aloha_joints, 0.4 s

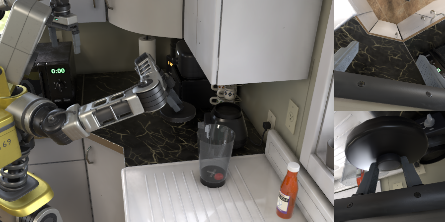R joints 121 50 -115 101 -105 99 -71, 499 -355 234, 26 -54 -80, 90 43 0, 42. L joints 158 7 -105 76 -24 103 -112, 279 -12 463, 0 0 -100, 0 100 0, 110. Torso joints 474. Camera -581 -1090 948, 70 51 -49, 59 -81 0
[2.756, 0.127, -1.837, 1.333, -0.416, 1.802, -1.960, 1.00, 2.120, 0.866, -2.012, 1.758, -1.834, 1.721, -1.243, 0.39, 0.474]

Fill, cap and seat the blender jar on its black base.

[2.756, 0.126, -1.837, 1.333, -0.416, 1.803, -1.960, 1.00, 2.208, 1.059, -2.029, 1.694, -1.898, 1.792, -1.394, 0.29, 0.474]
